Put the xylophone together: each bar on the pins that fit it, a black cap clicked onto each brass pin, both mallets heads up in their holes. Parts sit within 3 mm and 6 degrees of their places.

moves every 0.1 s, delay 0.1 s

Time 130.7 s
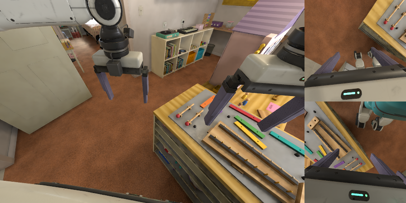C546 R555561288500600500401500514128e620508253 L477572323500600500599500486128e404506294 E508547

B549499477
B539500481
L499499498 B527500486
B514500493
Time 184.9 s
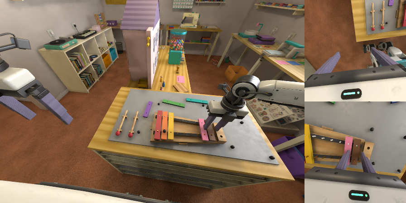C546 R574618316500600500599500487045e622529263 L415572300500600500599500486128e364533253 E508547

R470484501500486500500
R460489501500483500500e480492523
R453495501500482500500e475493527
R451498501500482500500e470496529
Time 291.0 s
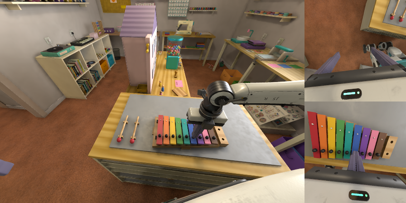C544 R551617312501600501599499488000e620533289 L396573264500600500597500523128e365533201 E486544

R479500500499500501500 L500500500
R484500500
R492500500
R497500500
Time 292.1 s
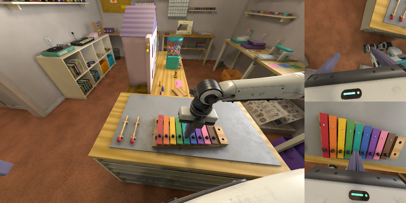C544 R542616312500600500599500488000e614532296 L396573264500600500597500524128e366533201 E486544

R502503500
R503506500
R502509500
R501513500
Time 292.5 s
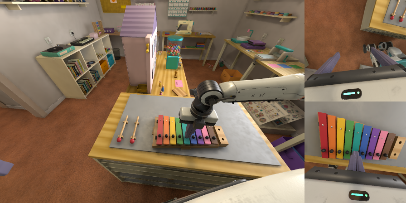C544 R543617313499600500599501488000e615533295 L396573264500600500597500524128e366533201 E486544

R501519500
R501520500e498504503
R501508500e500498501
R499496500
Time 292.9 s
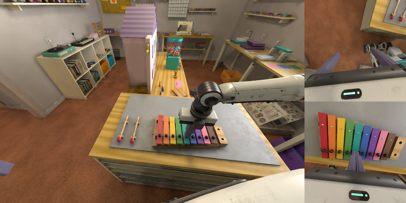C543 R543618313499600501599501489000e615533296 L396573264500600500597500524128e366534202 E486544

R485493501
R472495501
R479502501
R492507501
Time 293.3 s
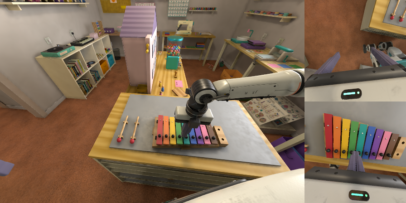C544 R537616313500600500599500488000e609531301 L396573264500600500597500524128e365533201 E486544

R500511500
R501513499
R501519499
R501520499
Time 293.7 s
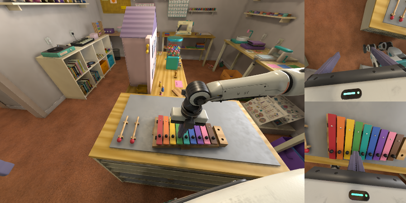C543 R535618314500600501599501489000e607532303 L396573264500600500597500524128e366534202 E486544

R501509499
R500502502500500500500
hold
hold
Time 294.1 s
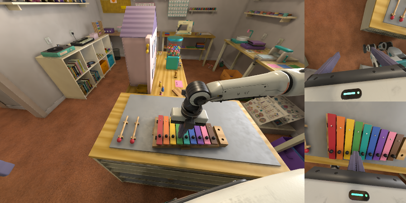C544 R535618313500600501599500489000e607532302 L396573264500600500597500524128e366534201 E486544

R500502502
hold
hold
R499498502
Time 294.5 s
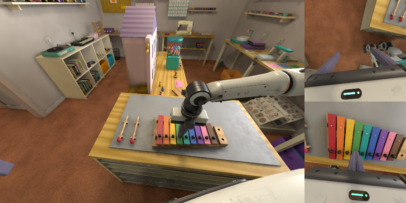C544 R535618313500600501599500489000e607532302 L396573264500600500597500524128e366533201 E486544

R498491503501500500532
R488487504505500500500
R474489507510500499500
R462493509514500498500
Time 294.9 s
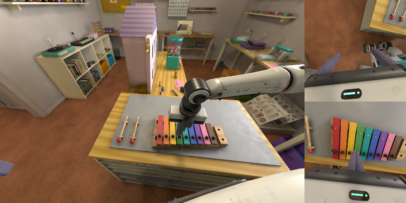C544 R531614315500600507599501488000e605531303 L396573264500600500597500524128e365533201 E486544

R454497511516500498500e445490527
R452498512517500498500e439493525
R452498512517500499500e438498519
R452499512516500499500e435500512
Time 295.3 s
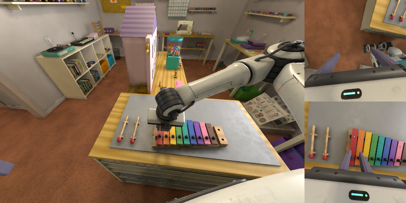C544 R511613320504595531599500489032e582528315 L396574264500600500597500524128e366534201 E486544

R452500511516500498500e433503506
R452500511517500499500e435504500
R455504511517500499500
R460511510517499498500
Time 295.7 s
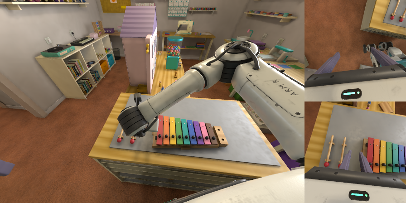C544 R489613325506584554599500488032e553529318 L396573264500600500597500524128e366533201 E486544

R467518508515499498500
R478519506511500499500
R489516503507500500500
R496511501
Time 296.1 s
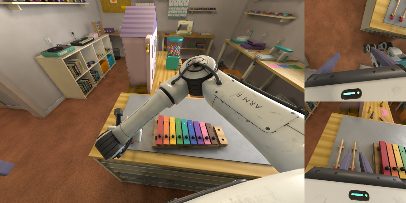C544 R477620328509572569599500488032e531536313 L396573264500600500597500524128e366533201 E486544

R499506500
hold
hold
R501501500
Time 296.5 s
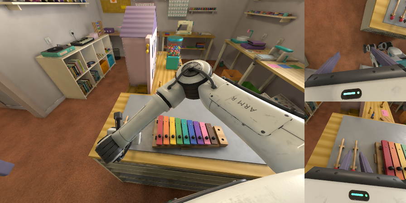C544 R476622328508571570599500488032e529538312 L396573264500600500597500524128e366534201 E486544

R500505500500499500500
R500510500
R500515500
R500517499
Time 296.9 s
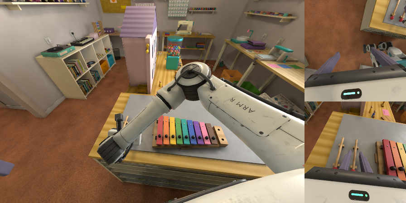C544 R476625329508571570599500489032e529540312 L396573264500600500597500524128e366534201 E486544

R499515499
R499511500
R500506500
hold
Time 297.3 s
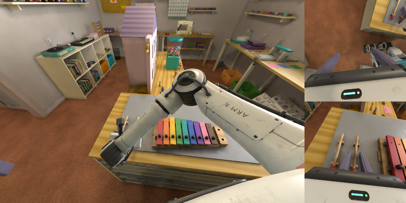C544 R476631328508571570599500489032e527544311 L396573264500600500597500524128e366534201 E486544

hold
R500500500500500500468
hold
hold
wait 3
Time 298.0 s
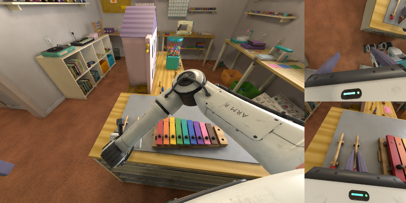C544 R476631328508571570599500489011e527544311 L396573264500600500597500524128e366534201 E486544

hold
hold
R500492500
R502483499499500501500
R514478498494499501500e521477510
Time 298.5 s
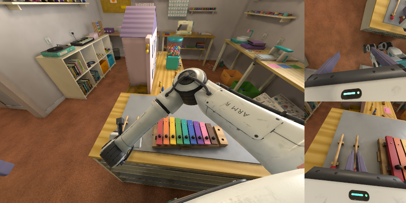C544 R476628328507571570599500489010e528544312 L396573264500600500597500524128e366534201 E486544

R529477497489498501500
R539475495485498501500
R544475494482499501500
R545476493481499500500
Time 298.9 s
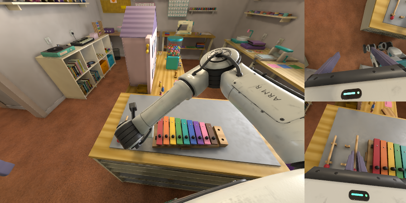C544 R487619327504580559600501492010e545532317 L396574264500600500597500524128e366534201 E486544

R546478493481498500500
R547480493481498500500e571485489
R547482492481498501500e567489482 L500500500
R546485492481498501500
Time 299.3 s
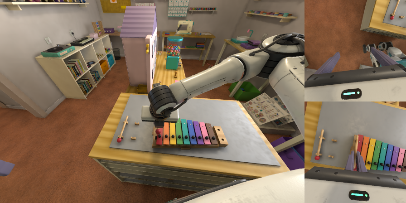C544 R507609324501594534600500494010e577524315 L396574264500600500597500524128e366534201 E486544

R546487492481498500500
R547489492481498499500
R547491492481498499500
R547492492481498500500
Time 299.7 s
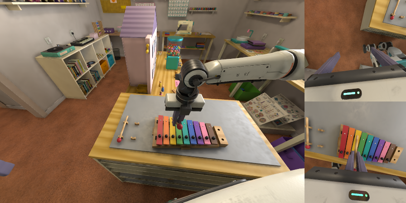C544 R528603320499600506600501498010e602524305 L396574264500600500597500524128e366534201 E486544

R547492492481498500500
R547492492481498499500
R547492493482498498500e514502486
R547492493482497498500
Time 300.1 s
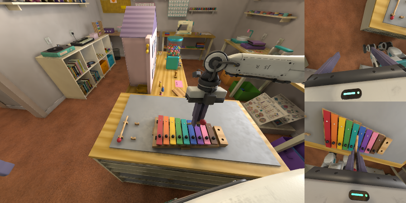C544 R552599315499596473600501500010e615528294 L396574264500600500597500524128e366534201 E486544

R547491493481497498500
R548492493481498498500
R547494493482498498500
R545501493482497498500
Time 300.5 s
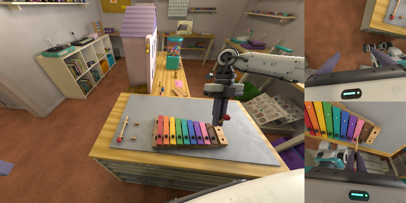C544 R573595312501585447600501503010e619530290 L396573264500600500597500524128e366534201 E486544

R541508494484497498500e496502505
R529512497489498498500
R517512498494499498500
R508508499
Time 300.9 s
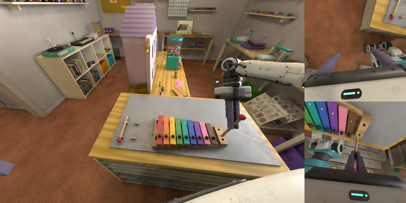C544 R588598310503571430600501506010e618532291 L396573264500600500597500524128e365534201 E486544

R502503500
hold
hold
hold
hold
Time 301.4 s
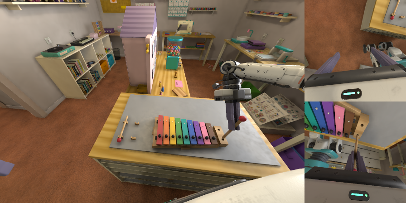C544 R589599310504571430600500506010e618533292 L396573264500600500597500524128e366534201 E486544

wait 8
R500504498
R500507496
R501508497
R501509499
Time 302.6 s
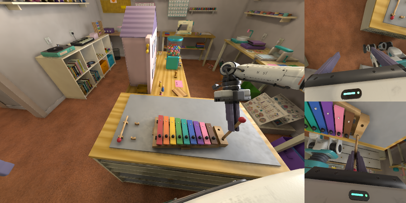C544 R589601309504571430600500506010e618533291 L396573264500600500597500524128e366534201 E486544

R500512500
R500514500
R500514500
R500513500
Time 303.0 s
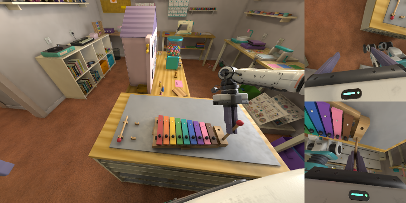C544 R589606308504571429600500506010e618535292 L396573264500600500597500524128e366534201 E486544

R500508500
R500503500
hold
hold
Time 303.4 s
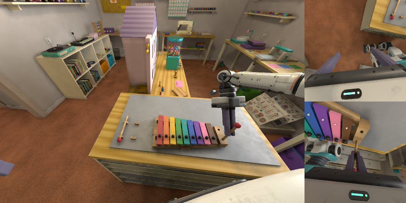C544 R589609308504571429600500506010e617536293 L396573264500600500597500524128e366534201 E486544

R500501500500500501514
hold
hold
R499501500
hold
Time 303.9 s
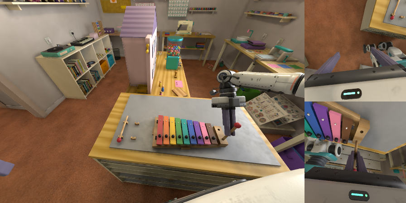C544 R589609308504571429600501506010e617536293 L396573264500600500597500524128e366534201 E486544

R500500500
R500497503
R499492509
R498485515
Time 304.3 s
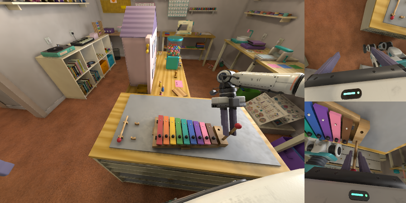C544 R589609309504571429600501506024e617536293 L396573264500600500597500524128e366534201 E486544

R499480519
R494480520502500500500
R484483518504500500500
R470488513508501500508e492489507
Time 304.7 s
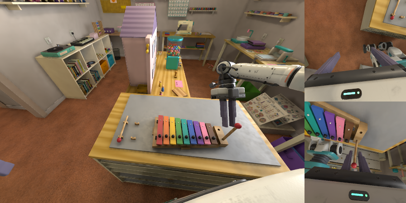C544 R588602317503572430600501506024e613534297 L396573264500600500597500524128e365534201 E486544

R457494507512502500500e496489503
R450498503514502500500e497492502
R448501502514502501500e495491503
R447502503514502501500e492491505
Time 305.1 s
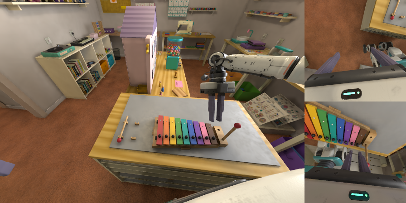C544 R570598321503582443600500504031e611530299 L396574264500600500597500524128e366534201 E486544

R447503503515502501500
R447503504515502501500
R448503504515503501500
R448503504514503501500
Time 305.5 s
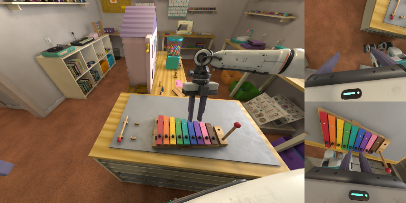C544 R547599322501593463600499502032e605526303 L396573264500600500597500524128e366533201 E486544

R448502504514502501500
R448502504515502501500
R448502504515502500500e465487514
R448503504515502500500e458487514
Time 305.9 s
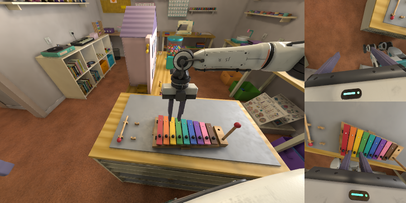C544 R523600324500599485600500498032e593522309 L396573264500600500597500524128e366533201 E486544

R449505504514502500500e455490512
R449508503514502500500e452493510
R450511504515502500500e448496507
R451514504514502500500e447500504
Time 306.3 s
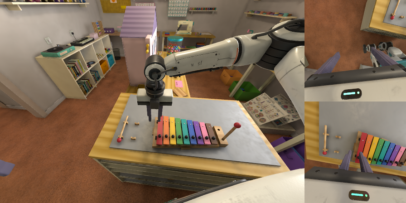C544 R500603326501600507600499495032e572518315 L396574264500600500597500524128e366534201 E486544

R452517504514502500500e444503500
R453520504514502500500
R454522503513502500500
R456521504513502499500
